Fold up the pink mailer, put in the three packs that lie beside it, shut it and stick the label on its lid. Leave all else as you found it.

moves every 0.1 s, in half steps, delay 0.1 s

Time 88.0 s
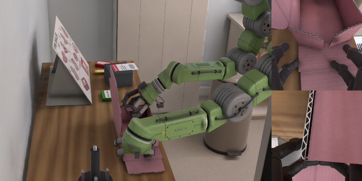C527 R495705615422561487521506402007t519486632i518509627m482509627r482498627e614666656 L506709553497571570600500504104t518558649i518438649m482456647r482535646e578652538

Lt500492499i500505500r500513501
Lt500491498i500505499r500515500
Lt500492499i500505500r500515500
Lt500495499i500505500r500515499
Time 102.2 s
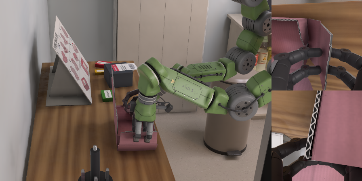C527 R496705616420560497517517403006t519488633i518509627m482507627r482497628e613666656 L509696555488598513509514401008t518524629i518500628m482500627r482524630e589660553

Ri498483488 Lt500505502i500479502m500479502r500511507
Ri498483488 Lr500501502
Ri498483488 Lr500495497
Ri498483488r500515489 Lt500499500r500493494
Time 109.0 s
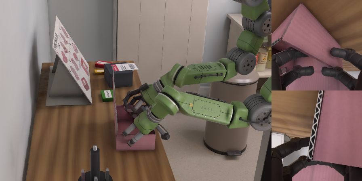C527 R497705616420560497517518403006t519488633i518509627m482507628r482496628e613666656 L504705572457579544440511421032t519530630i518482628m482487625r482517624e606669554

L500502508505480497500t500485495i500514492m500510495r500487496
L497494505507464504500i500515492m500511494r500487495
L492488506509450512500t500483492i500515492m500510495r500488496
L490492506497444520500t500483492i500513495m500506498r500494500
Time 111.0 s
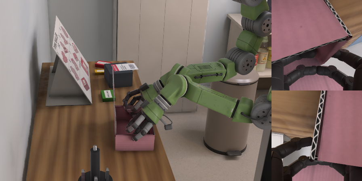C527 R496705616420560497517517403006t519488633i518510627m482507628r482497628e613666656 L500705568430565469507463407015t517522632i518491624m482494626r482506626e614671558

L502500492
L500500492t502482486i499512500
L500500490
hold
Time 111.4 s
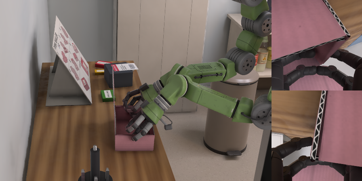C527 R496705616420560497517517403006t519488633i518510627m482507628r482497628e613666656 L500704568430565469507463407015t516521632i518490624m482494626r482506626e614671558

L502500492
hold
Rt499518486 Lt502483485i499514500
Li499514500
Li499514500
L501502496496500501500i498513500
Li498513500
Li498513500
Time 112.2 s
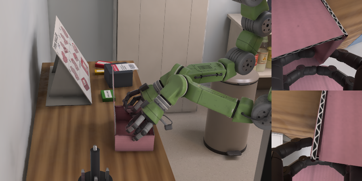C527 R496705616420560497517517403006t518488633i518510627m482507628r482497628e613666656 L500704567431565469506463408015t518520632i518489625m482494626r482506626e614671558

Lt501483484i498513501
Li498513501
Li498513501
Li498512501
Li498512502
Li498512502
Li498512502
Li498512502
Li498512502
Lt500483483i498512502
Li498512502
Li498512502
L501502496i498512502
Li498512502
Li498512502
L501500496498498500500t499488492i499508502m500508495r500492495
L503498497505496495500t500498498i500502500m500502499r500498499
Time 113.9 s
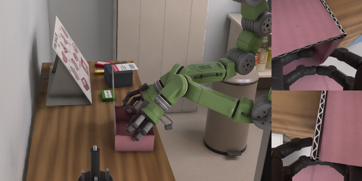C527 R496705616420560497517517403006t518488633i518510627m482507628r482497628e613666656 L500704567431565469506462408015t519520631i518489626m482494626r482506626e615671558

L503502497509494486500t500500501i500501500m500499500r500501500
L505510497512488468500t501500502i500499499m500498500r500502500
L509518498511482453500t501501503
L511522498507480444500
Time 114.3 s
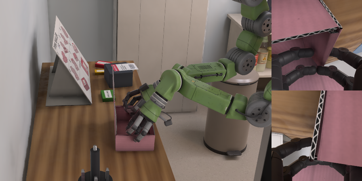C527 R496705616420560497517517403006t518488633i518510627m482507628r482497628e613666656 L502706567445578470507469405018t519521633i518487626m482492627r482508627e609669559

L512526501502482445500t500500501
L514530501497486450500t500500501
L515534499496488462500i500502500r500501506
L513534499497494479500r500502508
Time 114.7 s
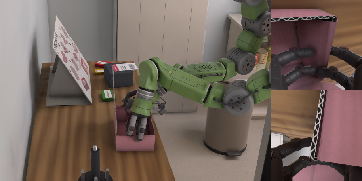C527 R496705616420560497517517403006t518488633i518510627m482507628r482497628e613666656 L503707567478592466507467406021t519523636i518486626m482492627r482508621e591662565

L513534497500498490500t500497497r500501509
L513534497t500498497i500502499
Lt499495494r500501510
Lt499497497r500501512
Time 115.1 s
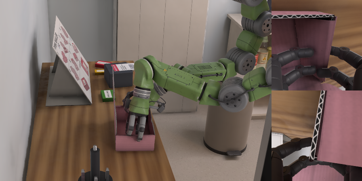C527 R496705616420560497517517403006t518488633i518510627m482507628r482497628e613666656 L503707567483592465507466406021t520524635i518487626m482492627r482508620e587660566

Lt499496496i500498503m500497503r500506514
Lt500492496i500495505m500501504r500505512
Lt500492497r500504510
Lr500504509
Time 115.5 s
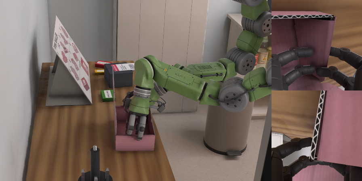C527 R496705616420560497517517403006t518488633i518510627m482507628r482497628e613666656 L504706567482592465507466406022t519524634i518486628m482491630r482507622e587660566

Lm500505501
Lm500504500r500504509
Lm500501500
Lm500500499
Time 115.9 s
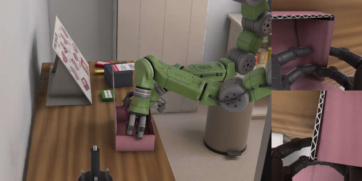C527 R496705616420560497517517403006t518488633i518510627m482507628r482497628e613666656 L504706567482592465507466406024t519523634i518483631m482493631r482507622e587660566

Lt500492496i500501500m500502499r500508508
Lt500486493i500510495m500511494r500500505
Lt500480488i500518489m500519487r500493501
Lt500476485i500522486m500523483r500488499
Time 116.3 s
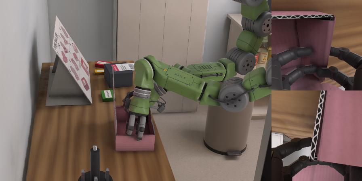C527 R496705616420560497517517403006t518488633i518510627m482507628r482497628e613666656 L504706567482592465506466406019t519522634i518487629m482494630r482507621e587660566

Lt499478486i500515491m500521484
Lt499479487i500510495m500520485r500491502
L511532498i500510496r500492503
hold
L509532496
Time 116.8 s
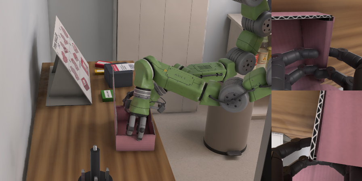C527 R496705616420560497517517403006t518488633i518510627m482507628r482497628e613666656 L504707567483592466506466406010t518520633i518494623m482496629r482503618e587660566

hold
L510532494
hold
L510530492
hold
L510530492
L511530490
hold
hold
Rt500519486i500482486r500515489
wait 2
L510510494513506525500t500485492i500507498m500515490r500496503
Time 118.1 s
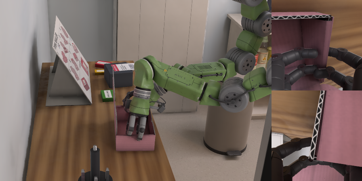C527 R496705616420560497517517403006t519488633i518510627m482507628r482497628e613666656 L504707567483592466506466406010t518520633i518494624m482495629r482502618e587660566

L510490494525512551500t500495498i500503500m500505498r500499501
L508482494532502559500t500501500i500500501m500500499r500502500
L503486495531488550500t500503500i500501500m500498499r500503500
L501492496532480532500t500504500i500500499m500497499r500504501
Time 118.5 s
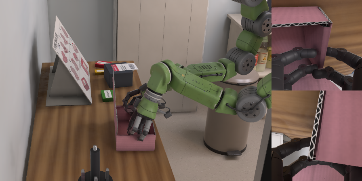C527 R496705616420560497517517403006t519488633i518510627m482507628r482497628e613666656 L504704567457588481510483402011t518519633i518492625m482496631r482501618e604666560

L499500496530478513500t500503499i500499499m500497499r500504501
L499512498525482489500t500505500i500493502m500492500r500509505
L498524500517492471500t500507498i500483505m500482500r500517508
L497528503502506457500t500505499i500478507m500482501r500518510
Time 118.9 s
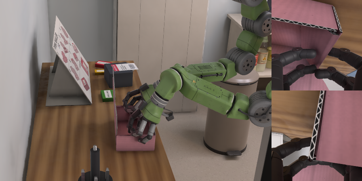C527 R496705616420560497517517403006t519488633i518510627m482507628r482497628e613666656 L504704566451587492525505403018t518524633i518490623m482492630r482505619e609667558

L499528506485514451500t500501498i500479506r500515508
L503532507469518456500t500498499i500483504r500516512
L503534507461520466500i500498501r500518514
L503534505462516479500i500505500r500519516
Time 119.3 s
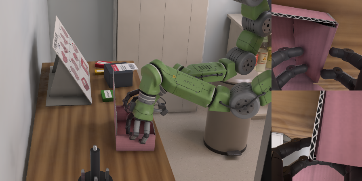C527 R497705616420560497517517403006t519488633i518510627m482507628r482497628e613666656 L505707567477596486517490402045t518528631i518467631m482475631r482516618e592661561

L501534502468512486500i500508499r500518517
L502532500481506492500r500517518
Li500504500r500515518
Lt500498499r500511514
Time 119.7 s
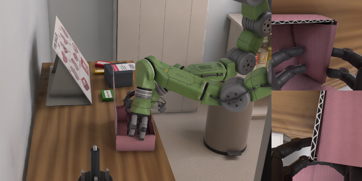C527 R497705616420560497517517403006t519488633i518510627m482507628r482497628e613666656 L505707568483592465508466406041t518528631i518471630m482474631r482526621e587660566

Li500501500m500502500r500506510
L499532494502502499500t500494497i500505498m500506497r500500507
L495516495506510520500t500489495i500513495m500514494r500493505
L489498495507518543500t500484492i500520490m500520489r500486502
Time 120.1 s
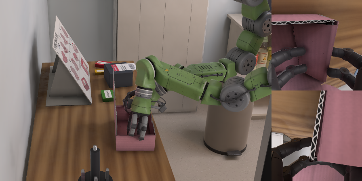C527 R497705616420560497517517403006t519488633i518510627m482507628r482497628e613666656 L505707568482591464508465407039t518528631i518473630m482476631r482526622e588660566

L484496500499522559500t500484493i500520490m500519490r500485500
L479498503490524568500t500485494i500515494m500514494r500486497
L479500510488524561500t500486496i500509499m500508499r500489497
L484506509488520551500t500484494i500509501m500505501
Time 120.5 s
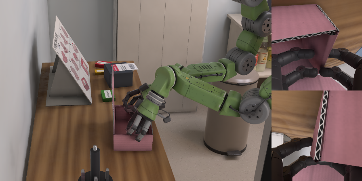C527 R496705616420560497516517403006t519488633i518510628m482507628r482497628e613666656 L501705567444577468507466406015t518519628i518488622m482496620r482511623e607668560

L486510507490514533500m500506499r500493499
Ri499481485r500516487 L488514506492510519500i500511498
hold
L492516500
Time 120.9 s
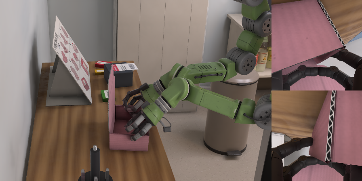C527 R497705617420560497516517403007t519488633i518511628m482506628r482496629e613666656 L498704568425558470506461408014t518520631i518490622m482496624r482509624e616671557

hold
L494514499
L495514497
hold
L495514495
hold
L496514493
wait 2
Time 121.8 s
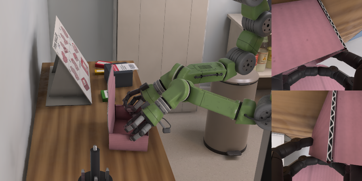C527 R497705617420560497516517403007t519488633i518511628m482506628r482496628e613666656 L498704568424558470507461408014t518520631i518489622m482496624r482509625e616671557

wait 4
L499508494502502500500
L503500495508504500500
L508498494516504500500
Rt500518487i499480484 L514496493523502499500i500513496r500494496
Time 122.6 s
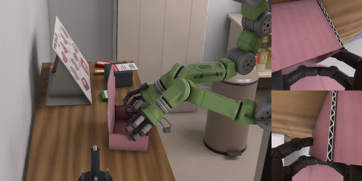C527 R496705616420560497516517403007t519488633i518511628m482506628r482496628e613666656 L498704568424559473506465407014t518519631i518489623m482496624r482509625e617671557

L520496492527498498500
L522496495531498499500i500514493e527502492
L522496495531498499500e528502492
L521494497531498499500t500482490i500520489m500512494r500488494e528500494
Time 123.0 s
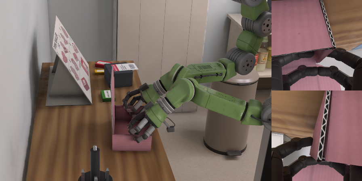C527 R496705616420560497516517403006t519488633i518510628m482507628r482496628e613667656 L502703567426565485506484401012t518516631i518488625m482496624r482509624e622671555

L517494496529496500500e526496496
L513496497524494502500t500484492i500521489e521498497
Ri499482486 L508498500e513500499
Li500521486m500512492
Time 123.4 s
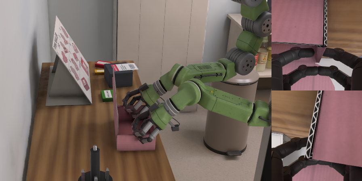C527 R496705616420560497517517403006t519488633i518509626m482507628r482496628e613667656 L506702566426567497509506401009t518514631i518488627m482497625r482509626e627670554

L500500500500500502500
hold
hold
hold
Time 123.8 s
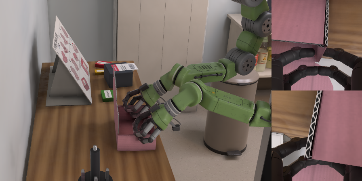C527 R496705616420560497517517403006t519488633i518509626m482507628r482496628e613667656 L506702566425567498510508401009t518514632i518489627m482497625r482509626e628670554

hold
hold
Rt499519486i500483487
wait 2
L499502506502496499500t500487493i500517489m500510494r500490495
L498504510507490496500t500495497i500507496m500504498r500496498
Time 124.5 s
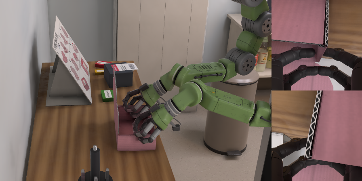C527 R496705616420560497517517403006t519488633i518509626m482507628r482496628e613667656 L506702566426567498510508401009t518514632i518490626m482497625r482509626e628670554

L498504510510480492500t500500499i500500501m500499500r500501500
L498506508513474489500t500500499i500498501
L497508505514472483500t500500499i500496501m500498500r500502500
L497512503515476473500t500500499i500496501m500498500r500502500
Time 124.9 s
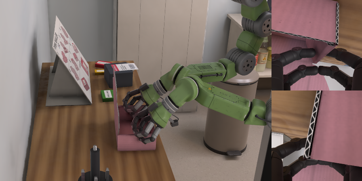C527 R496705616420560497517517403006t519487633i518509626m482507628r482496628e613667656 L506702567431572492525514404014t518519633i518489626m482496626r482510626e624670555

L495514503516484465500t500502499i500494501m500494501r500505501
L495514503516492459500t501506498i500486503m500484503r500512503
L495516503513504454500t501507499i500482504m500482504r500513503
L495520503509512453500t501505497i500481504m500482505
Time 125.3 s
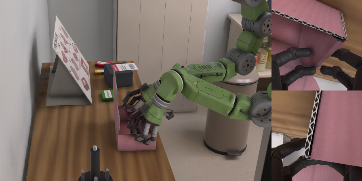C527 R496705616420560497517517403006t519487633i518509626m482507628r482496628e613667656 L506705567453588495538515409029t518525633i518480628m482488626r482517628e611668557

L496518501500520457500t500508501i500497502m500499503r500499501
L498516500488526462500t500503501i500510498m500509499r500492499
Rt500520485i500483488r500515488 L498514500478528470500t500501502i500514497
L500512500474526478500
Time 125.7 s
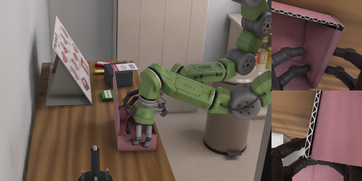C527 R496705616420560497517517403006t519488633i518509626m482507628r482497628e613667656 L506709567481598496526501403041t519532633i518475630m482482630r482519629e594662559

L500506500482516488500t500498499i500506499m500506499r500497499
Lt500498499m500505499r500496499
Lt500495498i500493503m500487503r500509502
Li500492502m500485502r500511501
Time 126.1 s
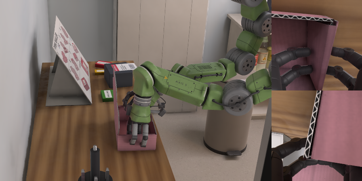C527 R496705616420560497517517403006t519488633i518509626m482507628r482496628e613667656 L506710567487598488516490402030t519529632i518483628m482486629r482518629e589660561

L501504502499502498500m500483503r500512502
L500510502496506493500m500492500r500504500
Ri499483489 L499516504491508488500i500498500m500501500r500499500
L500516502490508489500i500499501
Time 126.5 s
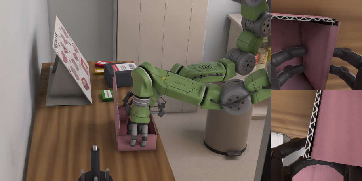C527 R496705616420560497517517403006t519488633i518509626m482507628r482496628e613667656 L506712567491599486512487402035t519525631i518475630m482470631r482528631e587660562

L500512502491506494500
Lm500502500
L502500500498500500500
Li500501500
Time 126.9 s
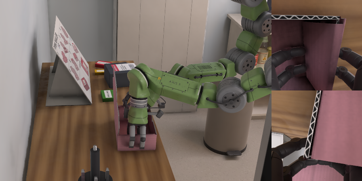C527 R496705616420560497517517403006t519488633i518509626m482507628r482496628e613667656 L506714568495598481508481402036t519525631i518473631m482474631r482526631e584659563

L500500498i500502500
Lt500498500i500501500m500503500r500497500
Lt500496500m500505500r500495500
Lm500505500r500495500
L500498498502500500500t500497499m500500499r500495500
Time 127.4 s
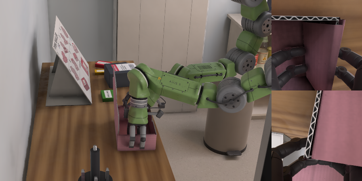C527 R496705616420560497517517403006t519488633i518509626m482507628r482496628e613667656 L506714568495598481509481402034t519524631i518473631m482476631r482524631e584659563

L501498496504500501500t500498500r500501500
L501498496504500501500t500497497i500510496m500509496r500492496
Rt500520484i500484490 L501498496t500492495i500519491m500519491r500484491
L501498494502500500500t500494496i500516493m500516493r500486493
